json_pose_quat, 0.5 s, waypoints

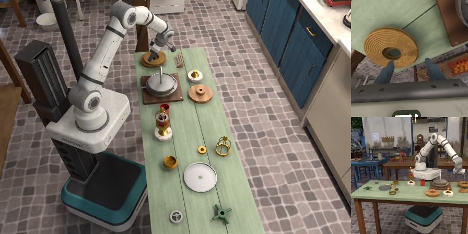R 119 570 83, -42 1 -91, 0 -100 -1, 70. Base. Camera 786 -715 1239, -24 59 -77, 92 38 1
{"arm": {"position": [0.119, 0.570, 0.083], "rotation": [0.005, -0.976, 0.000, 0.216], "gripper": 0.070}, "base": [0.000, 0.000, 0.000]}

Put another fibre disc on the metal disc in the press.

{"arm": {"position": [0.111, 0.569, 0.039], "gripper": 0.067}}
